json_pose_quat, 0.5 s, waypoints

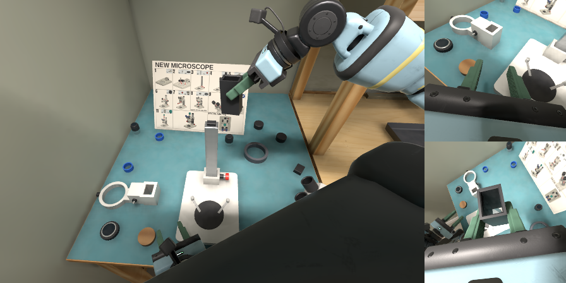R 480 -268 382, 42 50 -76, 70 -71 -8, 36. L 342 -15 99, 88 4 -48, 0 -100 -8, 46. Base. Head -26 47. Camera 129 -35 646, 61 -30 -73, -44 -90 0
{"right": {"position": [0.480, -0.268, 0.382], "rotation": [0.168, -0.872, -0.343, -0.307], "gripper": 0.036}, "left": {"position": [0.342, -0.015, 0.099], "rotation": [0.035, -0.859, 0.021, -0.511], "gripper": 0.046}, "base": [0.000, 0.000, 0.000], "head": [-0.454, 0.820]}

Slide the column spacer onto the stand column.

{"right": {"position": [0.485, -0.220, 0.383], "rotation": [0.207, -0.794, -0.453, -0.349], "gripper": 0.027}}
